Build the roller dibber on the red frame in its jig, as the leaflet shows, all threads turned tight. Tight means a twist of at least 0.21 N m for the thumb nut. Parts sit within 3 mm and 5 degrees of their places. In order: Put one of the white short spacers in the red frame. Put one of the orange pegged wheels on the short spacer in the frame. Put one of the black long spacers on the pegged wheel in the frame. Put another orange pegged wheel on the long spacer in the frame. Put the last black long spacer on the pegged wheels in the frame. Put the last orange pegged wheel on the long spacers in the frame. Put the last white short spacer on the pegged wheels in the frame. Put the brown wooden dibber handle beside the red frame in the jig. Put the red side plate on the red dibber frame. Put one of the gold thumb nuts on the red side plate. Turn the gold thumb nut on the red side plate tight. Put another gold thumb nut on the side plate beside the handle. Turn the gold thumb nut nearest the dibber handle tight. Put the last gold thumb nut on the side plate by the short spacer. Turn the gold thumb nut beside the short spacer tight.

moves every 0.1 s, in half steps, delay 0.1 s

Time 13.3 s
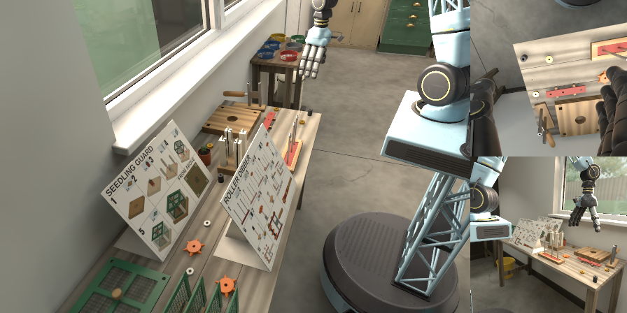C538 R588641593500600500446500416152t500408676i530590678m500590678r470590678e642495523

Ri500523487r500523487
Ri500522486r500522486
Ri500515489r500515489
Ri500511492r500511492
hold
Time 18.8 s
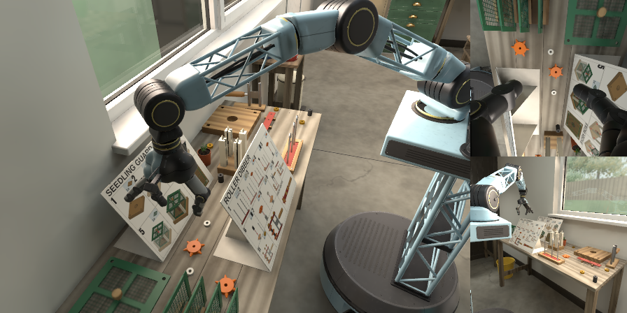C538 R460643385500600500406500534075t500449676i530624657m500547678r470624657e561554438

R505496530500526500500t500509500m500491500
R508516554500544500500t500511500m500489500
R514544570500562500500t500512500m500489500e510468534
R516566580500572500500t500512500m500489500
R516576585500574500500t500501500m500498500
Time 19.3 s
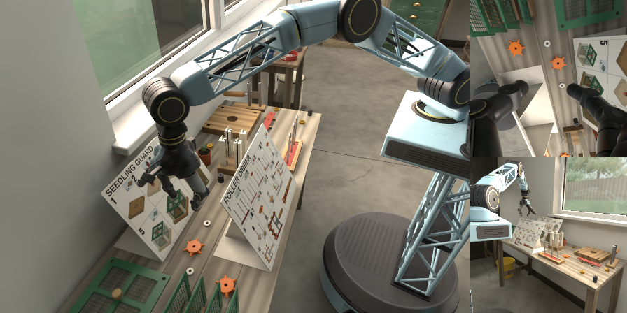C538 R462647395500600500422500562052t500460676i530624657m500536678r470624657e563548443

R517584582500572500500t500509498i500497503m500487497r500497503
R515588578500570500500t500502500i500500499m500498500r500500499
R514590577500568500500t500505500m500498500
R513594572502564499500t500505499i500500499m500494499r500500499
R512596566502558499500t500514496i500499500m500478493r500499500
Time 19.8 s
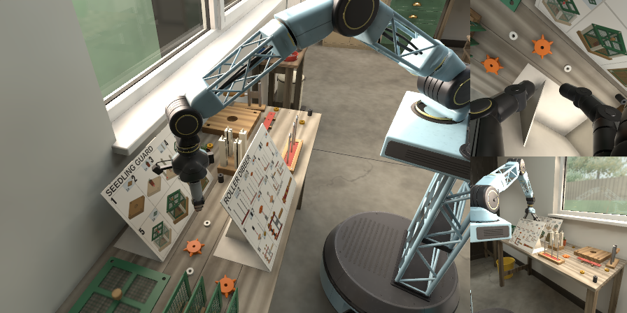C538 R466670417500600500478500597035t500468676i530621660m500527677r470621660e563546448

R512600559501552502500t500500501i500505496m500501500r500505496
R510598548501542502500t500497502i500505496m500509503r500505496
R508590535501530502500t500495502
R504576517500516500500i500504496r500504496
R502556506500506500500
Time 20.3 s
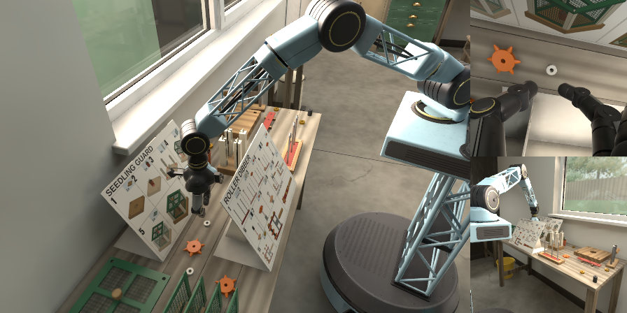C538 R468696431500600500521500598030t500472676i530622660m500525678r470622660e557555448

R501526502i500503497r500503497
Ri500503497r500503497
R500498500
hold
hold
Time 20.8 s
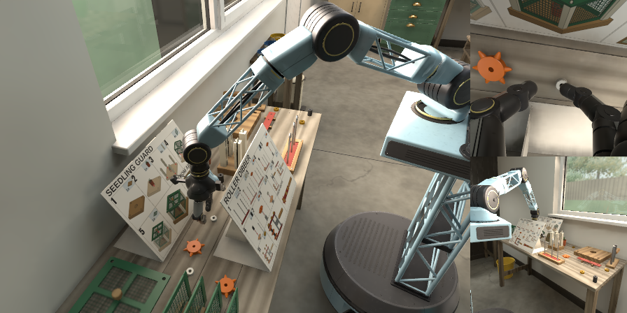C538 R468703432501600500524500597032t500471676i530621660m500527678r470621660e555560448

Ri500503497r500503497
hold
R506488506
R516474514i500503497r500503497
R526466526
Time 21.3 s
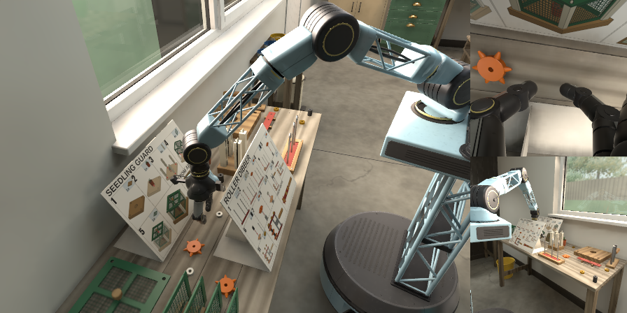C538 R468703432501600500524500597032t500471676i530619662m500527678r470619662e556559448

R538474537i500503497r500503497
R538488537i500507494r500507494
R534504531i500507494r500507494
R520522520i500505496r500505496
R508534509i500503497r500503497
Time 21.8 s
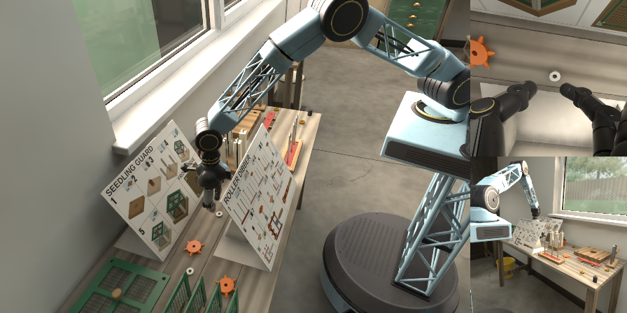C538 R477698440500600500524500597032t500471676i530622659m500527678r470622659e560549452

R501526502
R500512500i500501499
R500500500501500502500r500503497
hold
R502500499
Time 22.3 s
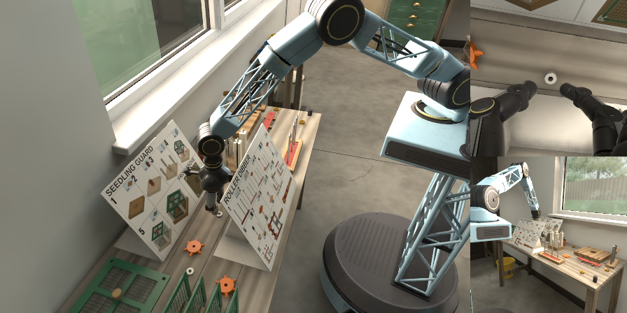C538 R478703442500600500524500597032t500471676i530625657m500527678r470622659e558551452

R504516502r500504496e493508507
R508536505
R506546506
R504542502
R503532501
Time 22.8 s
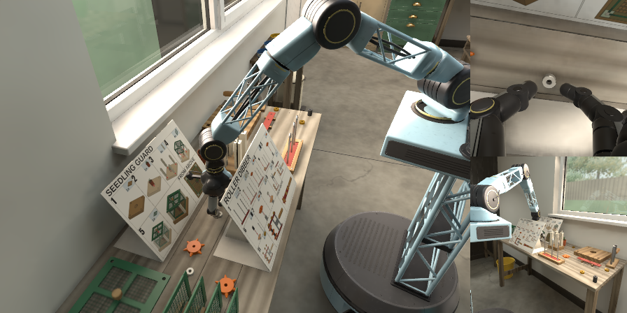C538 R479708442500600501524499597032t500471676i530625657m500527678r470622659e556555453

R500524500
R500514500
hold
hold
R501504502t500499500
R500502500t500501500m500499500r500503498
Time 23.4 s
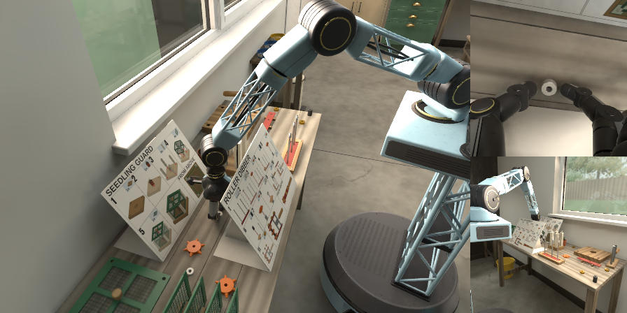C538 R479714442500600500524500597032t500471676i530625657m500527678r470622659e555558452

Rt500504500m500495500
hold
Rt500504500m500495500
Rt500504500m500495500
Rt500504500m500495500
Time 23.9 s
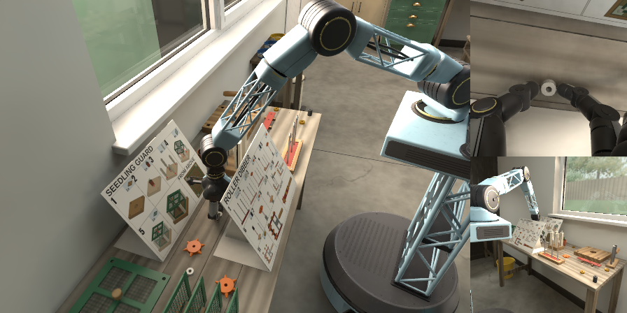C538 R479714442500600500524500597024t500475676i530625657m500522678r470624657e555558452

Rt500504500m500495500
Rt500501500m500499500
Rt500503499i500497502m500495498r500497502
R503502501t500505498i500493506m500491497r500493506
Ri500493506r500492506
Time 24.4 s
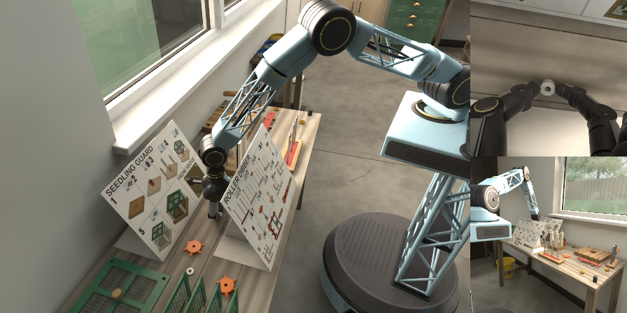C538 R479714442500600500524500597020t500476676i530624658m500519678r470624658e555558453

Rt500506498i500492506r500492506
Ri500492506r500492506
Ri500492506r500492505
Ri500492505r500492505
R501500502i500492505r500492505
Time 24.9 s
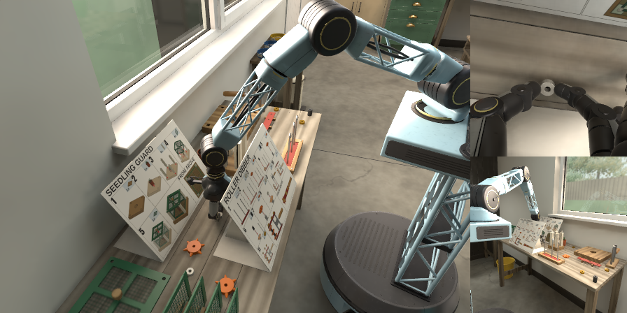C538 R479714442500600500524500597018t500477676i530611668m500518678r470610668e555558453

Ri500492505r500492504
R501496502i500492504r500492504
R500484500r500493504
R500466500
R500438500i500495502r500495503
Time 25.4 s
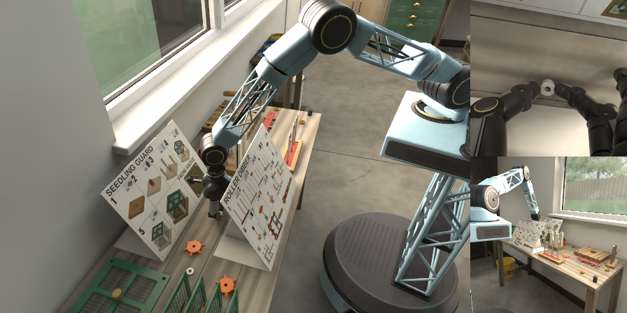C538 R479712442500600500524500597018t500477676i530599675m500518678r470598674e555557453

R500414500
R500396500
R500390500
R502400503
R505414508501496497500
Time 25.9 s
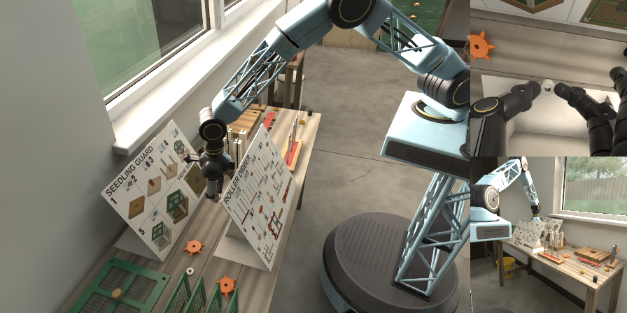C538 R479687442499600500524500597018t500477676i530594676m500518678r470595676e564542453

R509424521501490497500
R514424534499486498500
R524424549500478500500e537444547
R532422560500472500500
R539426572499468498500
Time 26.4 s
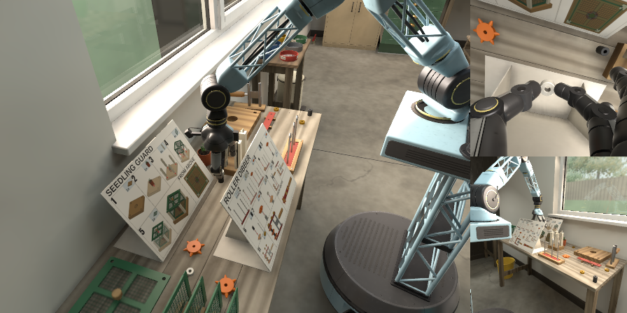C538 R483667451499600501510499599018t500477676i530594676m500518678r470595676e573528460

R546430580499466498500
R551436584501462497500
R556440583502460499500
R562446582499458498500
R567450583501456497500
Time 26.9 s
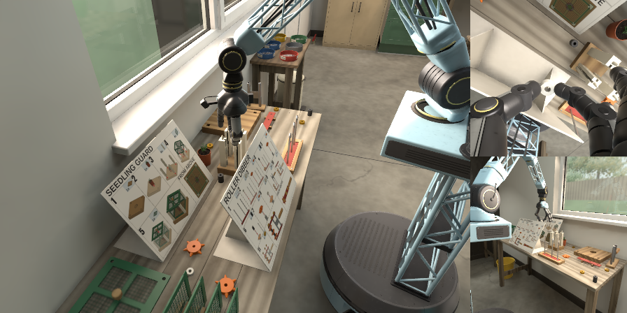C538 R496649472499600500476499597018t500477676i530594676m500518678r470595676e588512475

R572456579501454497500
R579462575501454497500
R585468574499454498500
R589476571500454500500
R590486563500456500500
